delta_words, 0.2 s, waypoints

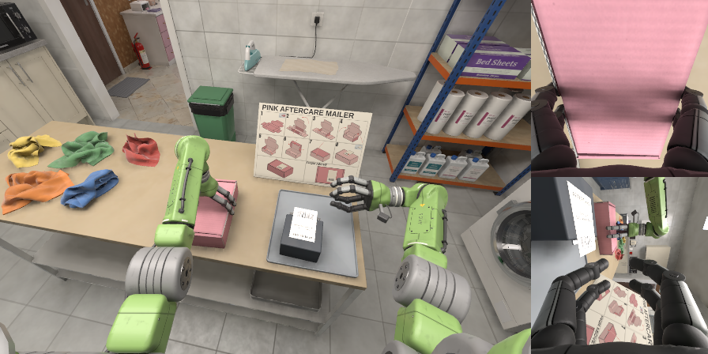R 213 536 438, -98 14 17, -14 -99 2, 29, tips 18 -22 146, 18 22 147, -18 22 147, -18 -22 146. L -197 638 466, 0 100 0, -99 0 11, 126, tips 18 83 140, 18 -85 139, -18 -84 139, -18 84 140. Base. Head 0 46. Camera 1517, 0 72 69, 100 0 0

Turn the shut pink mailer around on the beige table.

R right 0 tipaway 0 open 1t500500500i500501500m500501500r500499500 L down 1 ccw 33t501488505i500514506m500519508r500481508 B500500500 E499502
